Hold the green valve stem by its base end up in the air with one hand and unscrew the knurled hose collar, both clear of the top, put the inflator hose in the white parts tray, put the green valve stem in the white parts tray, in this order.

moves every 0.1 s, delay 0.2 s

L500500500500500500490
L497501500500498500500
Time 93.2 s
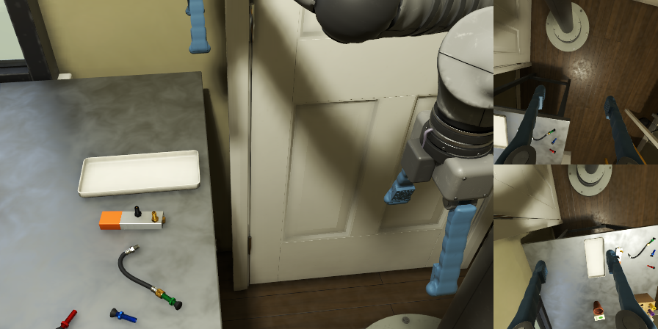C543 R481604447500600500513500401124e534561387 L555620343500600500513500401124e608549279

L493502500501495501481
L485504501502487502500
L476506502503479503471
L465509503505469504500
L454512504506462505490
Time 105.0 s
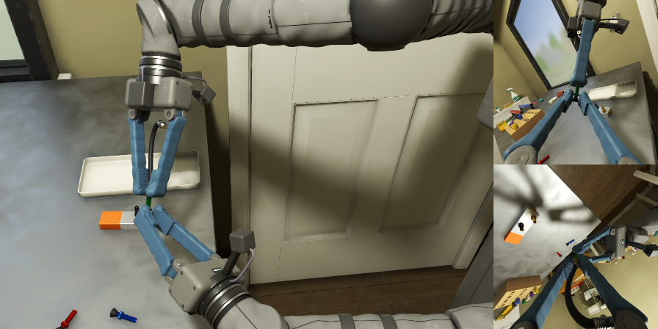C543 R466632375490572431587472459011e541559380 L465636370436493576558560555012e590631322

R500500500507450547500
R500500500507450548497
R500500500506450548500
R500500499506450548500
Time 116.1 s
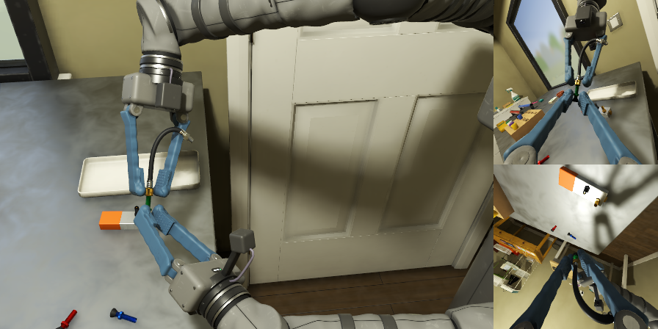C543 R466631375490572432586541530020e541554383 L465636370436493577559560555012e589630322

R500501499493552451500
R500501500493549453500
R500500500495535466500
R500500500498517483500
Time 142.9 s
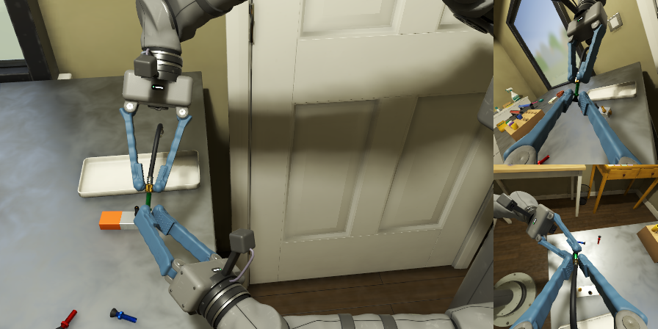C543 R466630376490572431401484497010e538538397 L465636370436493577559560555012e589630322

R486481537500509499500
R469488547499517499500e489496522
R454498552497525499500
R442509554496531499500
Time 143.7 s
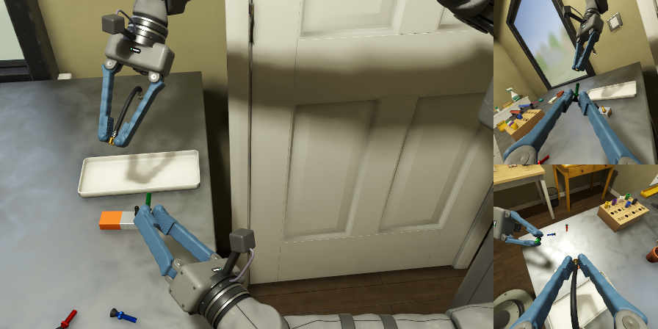C543 R445628401467569436407487534010e532540407 L465636370436493576559560555012e590630321

R462549529488534503500e487562477
R477553518487533504500e496565467
R487553510486531504500e504565462
R495549505488526504500e508560465
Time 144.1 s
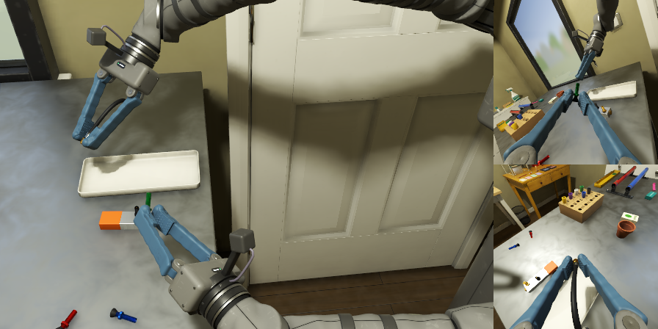C543 R430640413444562445426492567010e524556406 L465636370436493576558560555012e590630322

R499544502491519503500e507549475
R500537501495512503500e504536486
R501530500
R500522500
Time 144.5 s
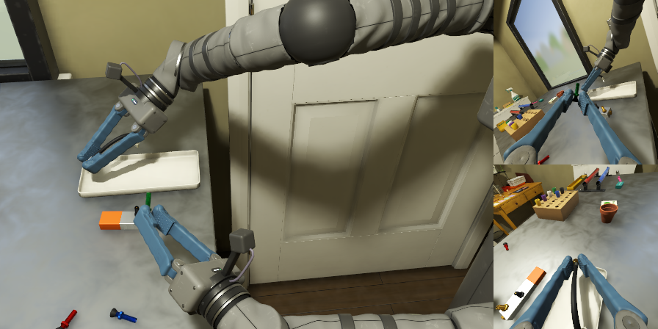C543 R427656415428553455447499585010e525575396 L465636370436493577559560555012e589630322

R500515500e501518498
R500509500
hold
hold
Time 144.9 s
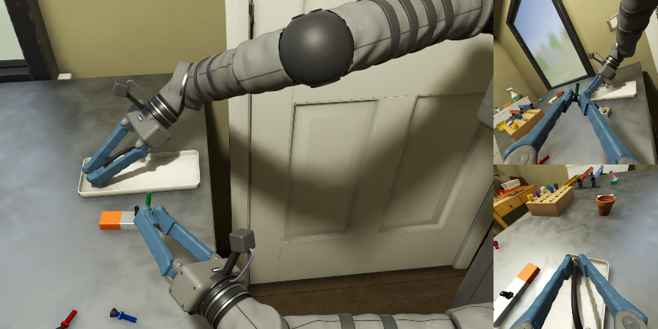C543 R427663415426552457450500587010e526583394 L465636370436493577559560555012e589630322

hold
hold
R500500500500500500516
hold
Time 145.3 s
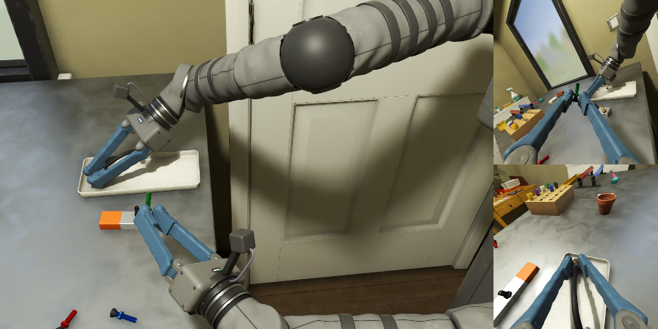C543 R428663415426552457450500587010e526584394 L465636370436493577559560555012e589630322

hold
hold
hold
hold
R501499501
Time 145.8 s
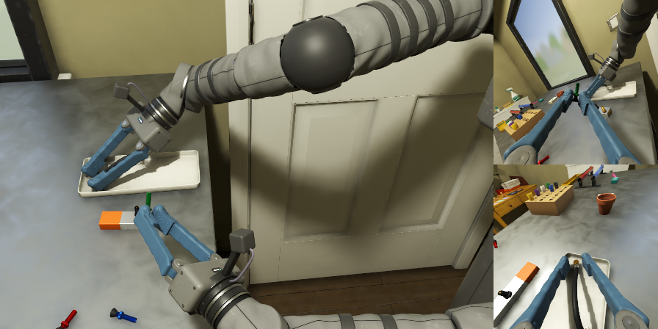C543 R428663415426552457450500587027e526584394 L465636370436493577559560555012e589630322

R506498503
R512495507500500500503
R522492513
R530489516500500500505e504491494
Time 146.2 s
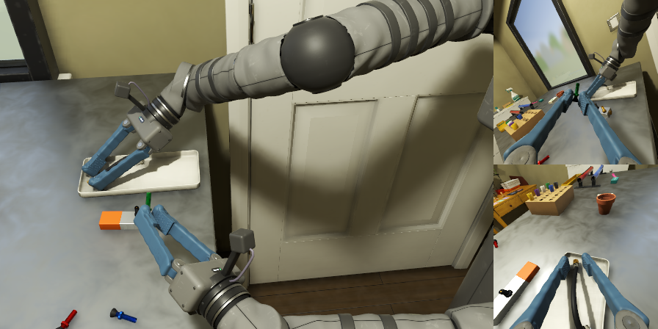C543 R428663415426552457450500587027e526584394 L465636370436493577559560555012e589630322

R536488509
R536486499
R530479490
R521468487499499499497e516473483
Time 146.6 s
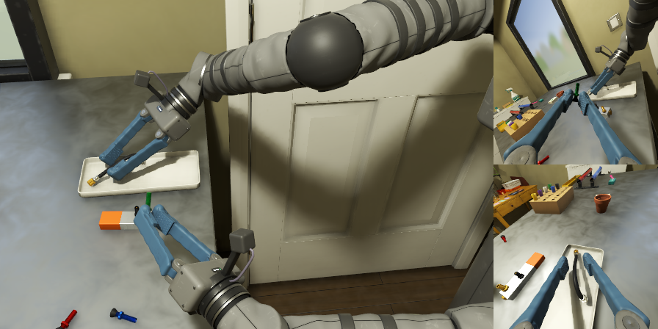C543 R439659419425552458451500587032e529580390 L465636370436493577559560555012e589630322

R514454487499497496500e513460490
R511443485497494492495e512448497
R518437475496490486500e515440500
R528438463495487480496e520437501
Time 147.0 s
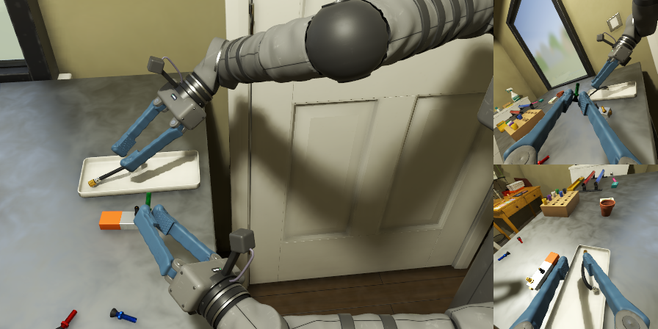C543 R445649415427552456449501586032e533574385 L465636370436493577559560555012e589630322

R538444450494485476500e526441498
R543454443494484474500e528450497
R542469439495484474500e523464497
R536483439495484473496
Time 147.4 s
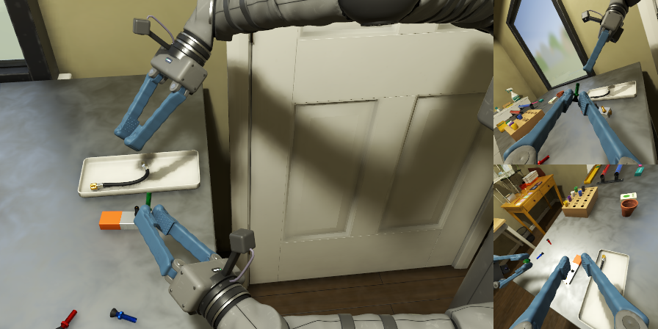C543 R455628401449564443440520577024e542551384 L465636370436493577559560555012e589630322

R527501443496484474500
R517514450497485475500
R508522461498489481500
R502523470498493488500
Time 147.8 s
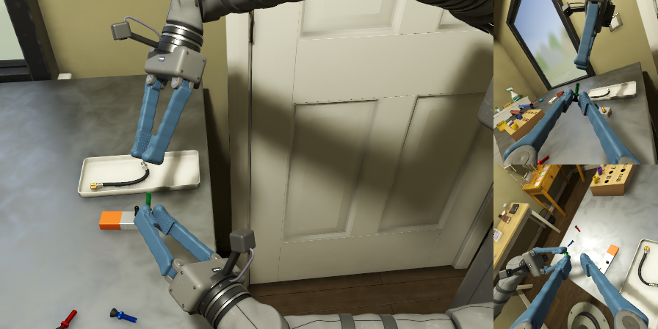C543 R465626382478571434436541565020e544547384 L465636370436493576559560555012e589630322

R500518479
R499514486
hold
R500504496500500500500
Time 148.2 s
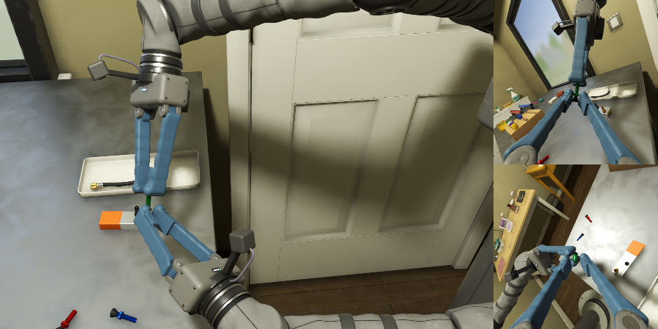C543 R466632375490572431437549561020e541551385 L465636370436493576559560555012e590630322

hold
R500500499500500500480
hold
hold
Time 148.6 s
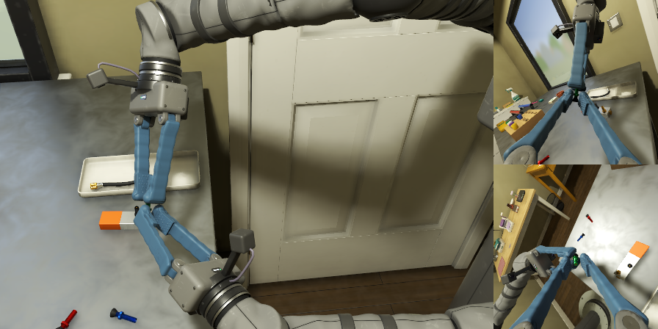C543 R466633373490572431437549560020e541553384 L465636370436493577559560555012e589630322

hold
hold
hold
hold
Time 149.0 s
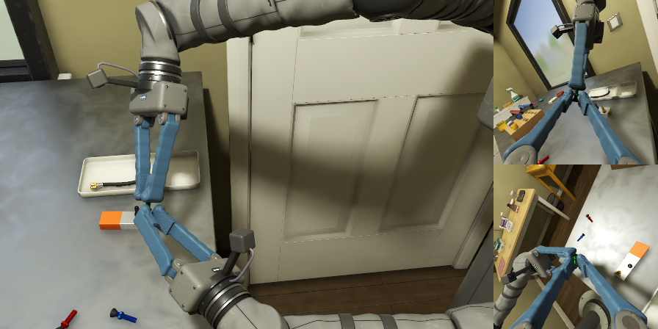C543 R465633373490572431437549560006e540553384 L465636370436493577559560555012e589630322

hold
L500500500500500501519
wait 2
L500500500500500500500
hold
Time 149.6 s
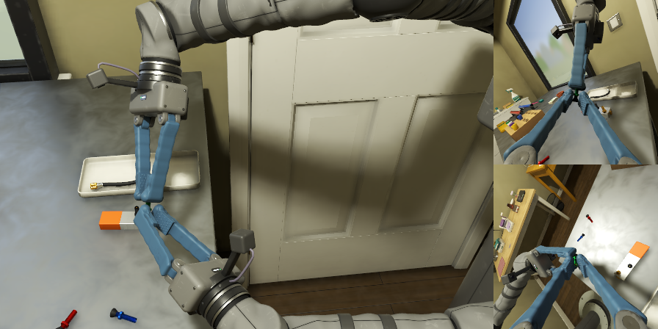C543 R465633373490572431437549560006e541553384 L465636370436492577558560555012e589630322

hold
R500497503 L500500499500500500504
R501492509 L501500497
R502485522 L502500493500500500504
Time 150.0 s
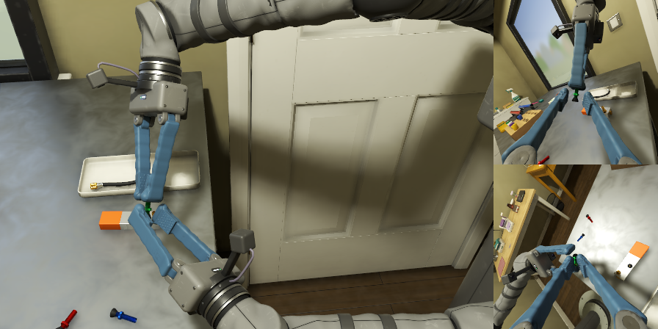C543 R465633373490572431437549560006e540553384 L465636370436492577558560555035e589630322

R503481539500499501500 L504501488
R504485557500497502500 L506501483500500500504
R503496572500495503500 L508501479
R502511580501494503500 L509501477500500500504
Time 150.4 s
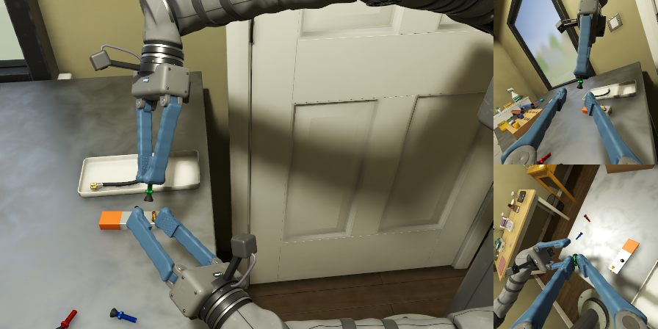C543 R466628381490572431437548560006e540549387 L466636368436492577558560555043e590631321

R501525582501494503500 L509501477
R501537576501494504500 L508501479500500500503
R501547565501495504500 L507500482
R501552549501495505500 L506500486
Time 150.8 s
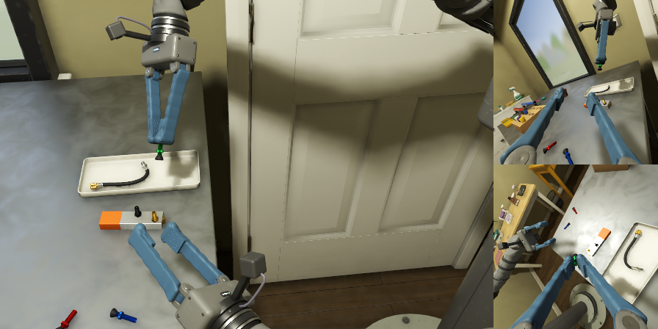C543 R467632406491572431431546556006e531545402 L468637361436493576558560555050e593633315

R501554533501495505500 L504500490
R500550520501496504500 L503500494
R500543511501497503500 L501500497
R500534505
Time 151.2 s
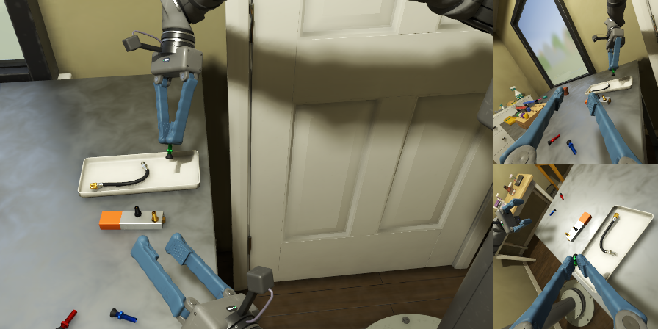C543 R467648422492572431426542552006e521553417 L470637356436493576558560555050e595634312

R500524502
R500516500
hold
hold
